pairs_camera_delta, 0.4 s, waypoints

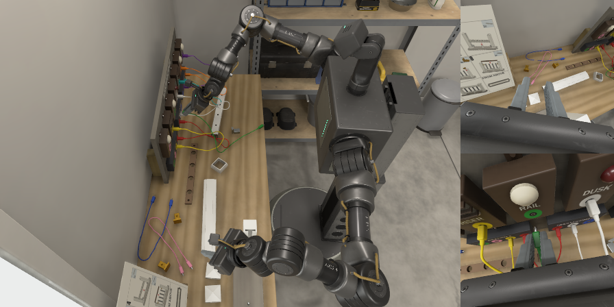R -200 -190 1518, -65 44 62, 1 -81 59, 12. L -59 267 949, -61 13 78, 50 -70 50, 26. Base. Camera 2101, 0 -59 -81

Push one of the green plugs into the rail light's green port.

R: position x=-25 y=-1 z=+0 grip=-12 | L: position x=-1 y=+0 z=+0 rotation rx=-0.1 ry=-0.1 rz=+0.0 | base forward=+0 left=+0 turn_left=+0.0
